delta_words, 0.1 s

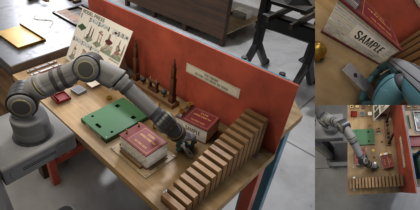R 132 884 888, 0 100 0, 90 0 44, 9, tips 14 24 90, 15 54 91, 5 37 55. Base. Camera 1765, 2 60 80, 100 -3 0

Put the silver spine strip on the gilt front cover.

R left 1 up 28 cw 3 close 9t500506498i501494497m500501498 B500500500
